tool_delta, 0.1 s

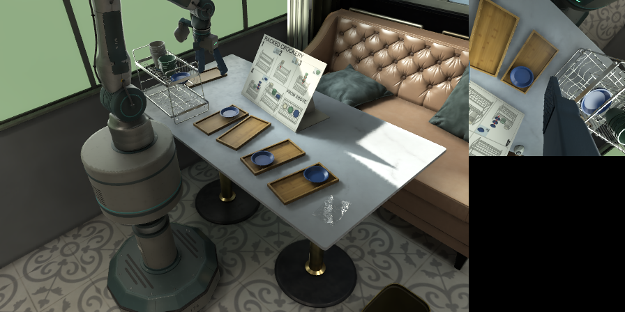R -176 697 1466, -10 99 5, -86 -11 50, 90. Base. Camera 1717, -4 62 79, 100 7 0

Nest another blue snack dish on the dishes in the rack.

R521450520501502494500
